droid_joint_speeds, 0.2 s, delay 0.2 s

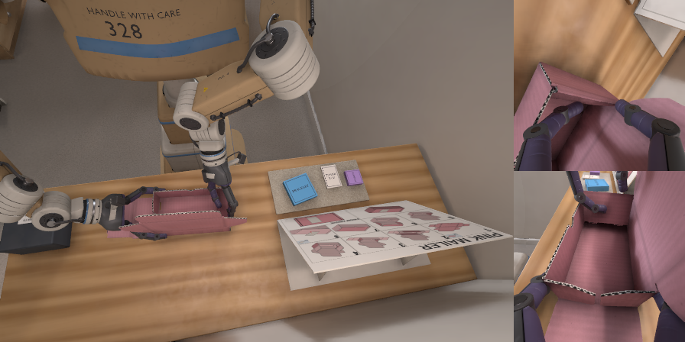R joints 59 33 -84 74 -39 24 126, 421 -80 40, 0 82 -57, 100 0 0, 110, tips 0 -63 147, 0 64 147. L joints 96 -7 -126 101 -69 -36 51, 441 93 70, 61 5 -79, 68 49 55, 41, tips 0 29 146, 0 -29 147. Torso joints 563. Base. Camera 618 104 754, -37 13 -92, 16 98 7

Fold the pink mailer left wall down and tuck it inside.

[0.00, 0.00, 0.00, -0.01, 0.00, 0.01, 0.00, 0.24, 0.000, 0.000, 0.000, 0.000, 0.000, 0.000, -0.04, -0.03, -0.01, -0.13, 0.10, 0.11, -0.23, 0.68, 0.000, 0.000, 0.000, 0.000, 0.000, 0.000, 0.000, 0.000, 0.000, 0.00]
